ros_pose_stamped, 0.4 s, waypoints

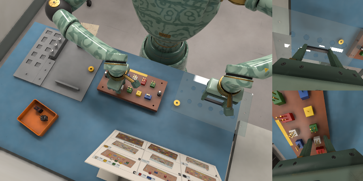R 496 -109 867, 0 0 -100, 100 -7 0, 40. L 468 266 937, 0 0 -100, -6 -100 0, 69. Base. Camera 811 73 1671, -37 -13 -92, -31 95 -1
right_pose: {position: {x: 0.4958, y: -0.1087, z: 0.8672}, orientation: {x: 0.733, y: 0.681, z: -0.003, w: 0.000}}
right_gripper: {position: 0.0397}
left_pose: {position: {x: 0.4685, y: 0.2665, z: 0.9370}, orientation: {x: 0.999, y: -0.032, z: -0.002, w: 0.001}}
left_gripper: {position: 0.0695}
base: {forward: 0.0000, left: 0.0000, turn_left: 0.000}

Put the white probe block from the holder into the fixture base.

right_pose: {position: {x: 0.4945, y: -0.1129, z: 0.9004}, orientation: {x: 0.711, y: 0.703, z: -0.002, w: 0.000}}
left_pose: {position: {x: 0.4682, y: 0.2662, z: 0.9383}, orientation: {x: 0.999, y: -0.032, z: -0.001, w: 0.001}}
left_gripper: {position: 0.0594}
base: {forward: -0.0001, left: 0.0000, turn_left: 0.000}
